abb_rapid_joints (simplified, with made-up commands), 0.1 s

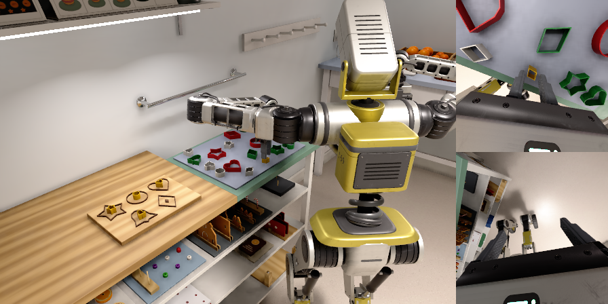R joints 113 61 -93 125 -71 98 -115, 336 -224 201, 0 0 -100, 0 -100 0, 110. L joints 91 63 -102 125 -96 81 121, 353 235 47, 0 0 -100, 85 -53 0, 29. Torso joints 349. Base. Camera -902 410 722, 88 -2 -47, -3 -100 -3
T_ROB_R: MoveAbsJ [112.9,61.2,-92.7,125.1,-70.9,97.7,-115.0], v10, fine, tool0;
T_ROB_R: g_MoveTo 110.0;
T_ROB_L: MoveAbsJ [91.4,62.7,-101.8,124.8,-95.5,81.0,120.7], v10, fine, tool0;
T_ROB_L: g_MoveTo 28.6;
Set_torso [349.2];
Set_base [0.0,0.0,0.0];

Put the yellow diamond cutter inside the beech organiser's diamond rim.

T_ROB_L: MoveAbsJ [89.9,62.6,-102.5,124.4,-97.3,79.7,121.2], v80, fine, tool0;
Set_base [-0.1,0.0,0.0];
